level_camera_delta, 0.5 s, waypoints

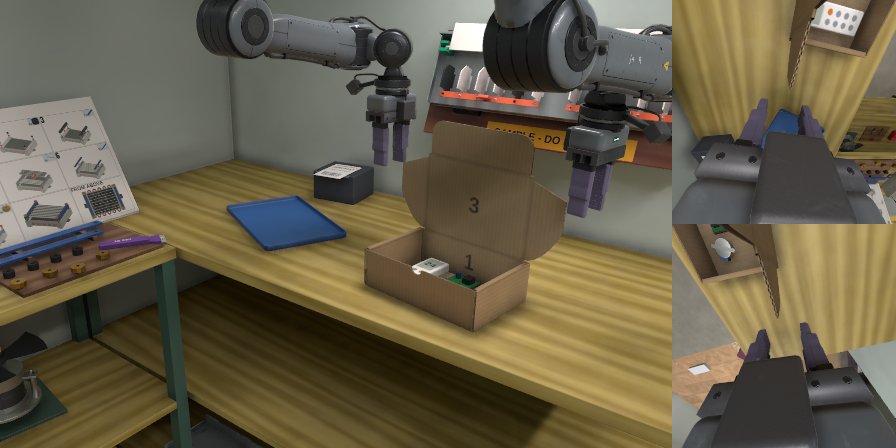R 387 316 929, -5 100 0, 72 3 69, 45. L 107 315 1220, 0 100 -5, -72 -4 -69, 45. Base. Camera 512, 0 35 94, 100 0 0

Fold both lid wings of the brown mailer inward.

R466500533500500499500 L537499461501501498500
